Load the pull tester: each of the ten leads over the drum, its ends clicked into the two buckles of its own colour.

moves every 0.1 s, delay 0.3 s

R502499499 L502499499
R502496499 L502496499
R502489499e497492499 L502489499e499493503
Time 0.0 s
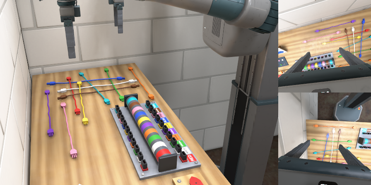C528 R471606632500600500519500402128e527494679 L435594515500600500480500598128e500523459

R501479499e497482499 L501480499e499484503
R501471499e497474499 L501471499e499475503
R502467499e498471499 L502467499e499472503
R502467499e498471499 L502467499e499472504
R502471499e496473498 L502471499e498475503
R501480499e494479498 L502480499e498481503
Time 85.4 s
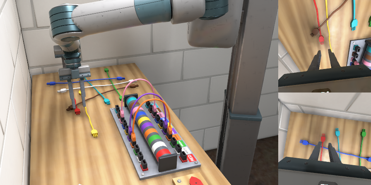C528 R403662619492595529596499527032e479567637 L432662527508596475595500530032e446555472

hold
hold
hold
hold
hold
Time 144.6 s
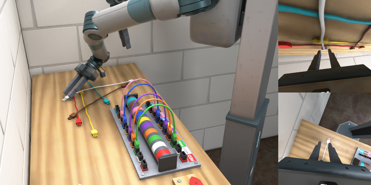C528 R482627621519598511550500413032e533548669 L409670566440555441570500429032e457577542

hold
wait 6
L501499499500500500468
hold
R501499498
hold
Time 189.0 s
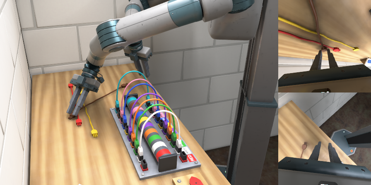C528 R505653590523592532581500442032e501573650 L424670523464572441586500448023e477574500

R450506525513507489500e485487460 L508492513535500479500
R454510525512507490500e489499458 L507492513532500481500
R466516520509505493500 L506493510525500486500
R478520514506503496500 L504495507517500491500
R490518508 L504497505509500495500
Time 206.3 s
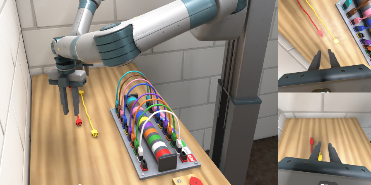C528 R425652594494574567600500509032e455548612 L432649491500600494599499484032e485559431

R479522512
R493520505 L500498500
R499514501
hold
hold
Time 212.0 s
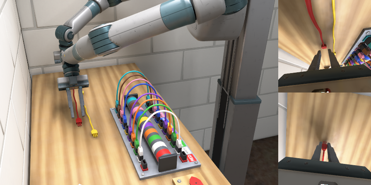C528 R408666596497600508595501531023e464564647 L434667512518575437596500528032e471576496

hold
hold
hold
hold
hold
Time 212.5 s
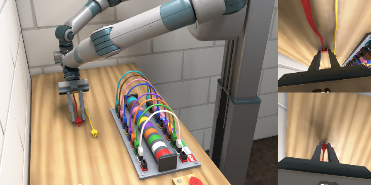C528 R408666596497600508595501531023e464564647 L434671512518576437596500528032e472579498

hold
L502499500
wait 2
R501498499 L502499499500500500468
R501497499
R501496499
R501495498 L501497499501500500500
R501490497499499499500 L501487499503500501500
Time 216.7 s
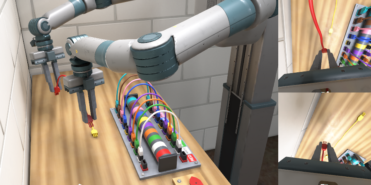C528 R412642520516597483575500566023e456557596 L458642463505600494578500562023e515560409

B480536569
B482532561
B485527552
B489521540
B493514527
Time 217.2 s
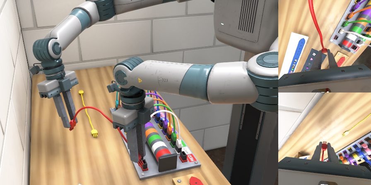C528 R443642455519597488554499584023e464557541 L502642413507600496559500581023e571560377

B496507514
hold
hold
hold
hold
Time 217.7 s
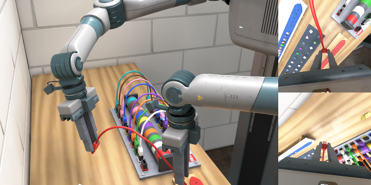C528 R463642429521597491543500590023e473557516 L527642395507600496547500588023e600561368

hold
R505493496499498498500 L503493502503498505500
R508489492497495495500 L503488507506495511500
R516483488495490490500 L505482518510489521500
R526480487494485486500 L510479531512484529500
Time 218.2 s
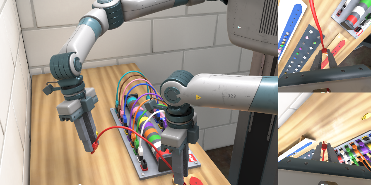C528 R462642429521597490543500590023e472557516 L526642395507600496547500588023e600560368

R536483494494480484500 L517483548512479533500
R543490503495477484500 L524490564511476533500
R549501514497474485500 L529500577509474530500
R553509522498473487500e506516493 L530507585506472527500
R557515527500471489500 L527513589503470524500
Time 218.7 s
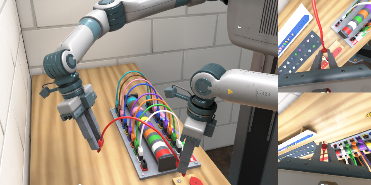C528 R469636425535593489529500596023e474559512 L529637403479598505533502594023e618564361

R559519528500470491500 L521516588502468521500
R554529526501472493500 L509525574501470515500
R544538521501477496500 L498534556501475509500
R528542514501485498500 L494540533500483504500e484547549
R515539507 L496538516
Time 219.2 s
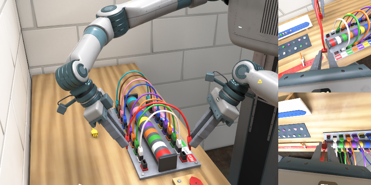C528 R490640433552585504492500600023e476565511 L539640435445583495494502600023e626592371

R505528503 L499529506
R503518501 L501518502
L501509501
R501503501
hold
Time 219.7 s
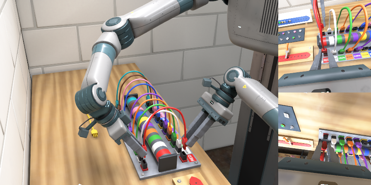C528 R501655438554583517471500596023e481575508 L538654450441579482471500596023e620613390

hold
L501499500
hold
hold
hold
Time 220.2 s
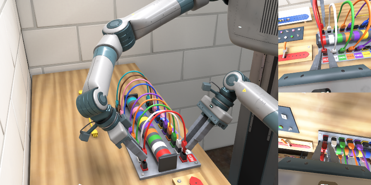C528 R501657438553583516471500596023e482576508 L538657450441579482471500596023e621614390

hold
hold
L500499501
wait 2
R500501501499500501500 L500501501500500499500
R500503501 L499502502
R500505502 L499505502
R500507502e502501496 L500507501
R501508501 L501508501
R501508501 L501508500
R501505500 L501506500
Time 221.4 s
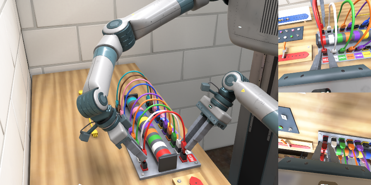C528 R501658439553584516471500596023e481576508 L537657450442579482471500596023e620614391

hold
hold
hold
R500505500 L500506501
R500509501 L500510501
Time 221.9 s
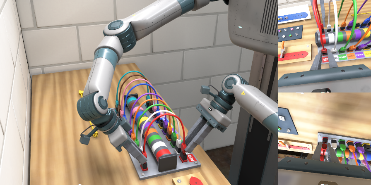C528 R501661439553583516471500596023e482577507 L538660450442579482471500596023e622615391

R500513501 L500513501
R500513501 L500513501
R500511500 L500512501
R500509500
R500503500 L500503501e496497498
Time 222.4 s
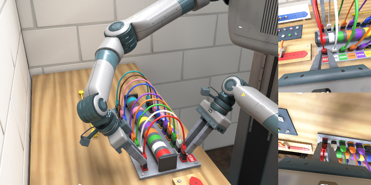C528 R501662439553583516471500596023e483578507 L538661450441579482471500596023e622616391

R500498501 L500500501
L500499501
hold
hold
hold
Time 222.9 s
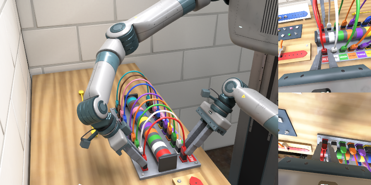C528 R501664439553583516471500596023e484579506 L538663450441579482470500596023e623616391

R500498500499500501510 L500499501500500500510
R500498500500500501509 L500499501500500500509
hold
hold
R498495500 L505496501
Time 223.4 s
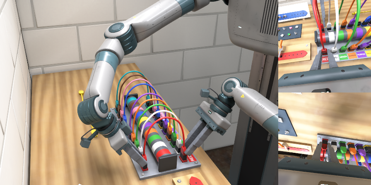C528 R501664439553584516471500596030e483579507 L537663450442579482471500596024e622616391

R490489498 L512490503
R477480494499501502500 L523480503499501499500
R463472490498503505500 L535469500500502498500
R455474490497508512500e490474501 L536465483500505497500e518477470
R455486491496514522500 L527469458501509495500e529454449
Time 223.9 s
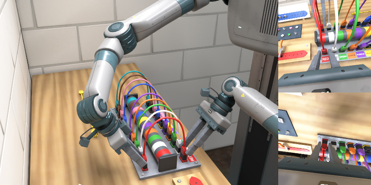C528 R500663438552584516471500596032e483578506 L538662450442579482471500596032e622616391

R459499494495519531500 L515477435501512492500
R465507495496522535500 L506482422501514491500
R468510496497523537500 L502485418502515490500
R471510498499523537500 L500485418502515490500
R472508499502523538500 L499486420501516490500e536427463
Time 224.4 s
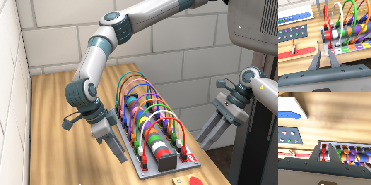C528 R483656434536593507483499599032e478568510 L549651441445582487479501598032e631605378

R472504502504523538500 L498485423501516490500
R472497504507523537500 L497485427500518489500
R472490509510523537500 L497483431499519488500
R475483512512522535500 L497484440498520487500
R478477516513521532500 L497486451497520487500
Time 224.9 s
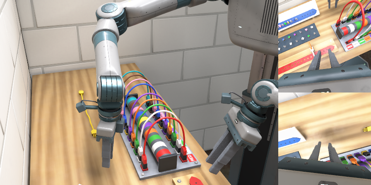C528 R471660433485599503516499599032e476562511 L550646408456590499501501600032e648575360

R482476518512518527500 L498490465497519488500
R487479519510514521500 L498493478497516490500
R491485517508510515500 L499496489497512492500
R495491513506506509500 L500498495497508495500
R498495508 L500499499498505497500
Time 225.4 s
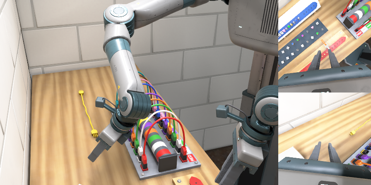C528 R461654437447581526544500590032e484561495 L549641384473596507528500596032e647560355

R499497505502502502500
hold
hold
L500499501
hold
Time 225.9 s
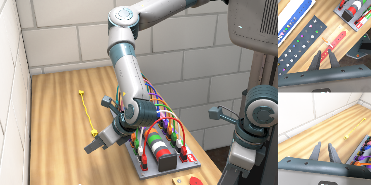C528 R458650441439570537552500585032e487562491 L549640381481598508539500592032e643557355

hold
hold
R500500502 L500499502
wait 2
B501499497
R500499502 B503496488
B506491475
B508486461
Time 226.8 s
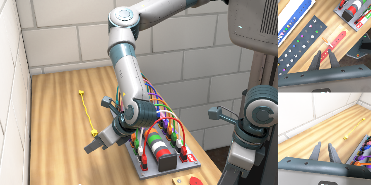C528 R458651442439570538553500585032e487562490 L549640381481598508539500592032e642557355

B511481449
B513478439
B515475432
B515473426
B516472423
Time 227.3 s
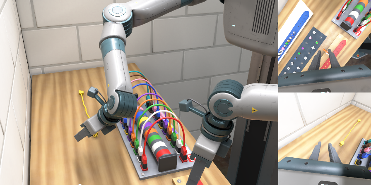C528 R445651462444570544562500579032e479562508 L528640392482598510549500587032e618558356

B515472423
B515473426
B514475431
B513478438
B511482448
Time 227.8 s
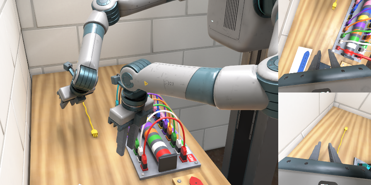C528 R422651518458570557580500560032e466562553 L483640428485598514570500571032e561557370

B508486461
B506491474
B503496487
hold
hold
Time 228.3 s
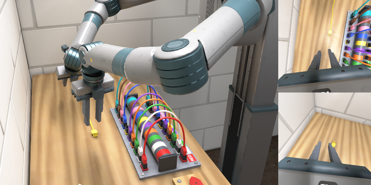C528 R415651566471570565591500542032e466562590 L456640465489598516584500555032e521557391

hold
hold
hold
hold
hold
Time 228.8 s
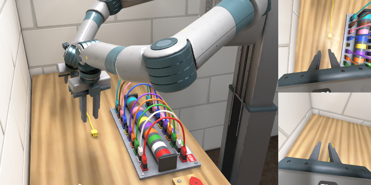C528 R415650570472570566592500540032e466562594 L454640468489598517585500553032e516557393

hold
R505497508504503502500 L502502501497506498500
R510498517509506504500 L505508503493513496500
R521504529514509505500 L514520511486522494500
R529513535515509505500 L522530519482527493500
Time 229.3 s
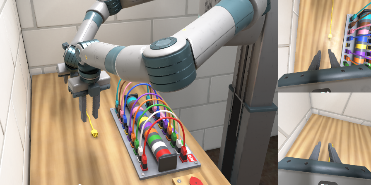C528 R415651570472570566592500540032e466562594 L454640468489598517585500553032e516558394

R526524530512507504500 L521527519485523495500
R518530520 L514517513490515497500
R509526510
R505518503501501501500
R502509501
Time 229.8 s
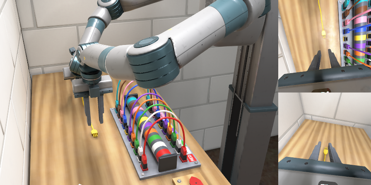C528 R422654580475558578595500531032e468568593 L459648472499600503596500529032e507560403

hold
R501501501500500500500 L501499502
L501499502
hold
hold
